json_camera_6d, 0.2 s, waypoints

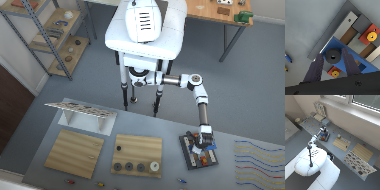R 336 348 1128, -3 49 87, 50 -75 44, 40. Base. Camera 1284, 3 -49 -87
{"arm": {"position": [0.336, 0.348, 1.128], "rotation": [-0.868, -0.446, 0.218, 0.495, -0.750, 0.438], "gripper": 0.040}, "base": [0.000, 0.000, 0.000]}

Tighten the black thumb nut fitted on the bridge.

{"arm": {"position": [0.336, 0.348, 1.128], "rotation": [-0.999, 0.003, -0.041, -0.023, -0.871, 0.491], "gripper": 0.040}, "base": [0.000, 0.000, 0.000]}
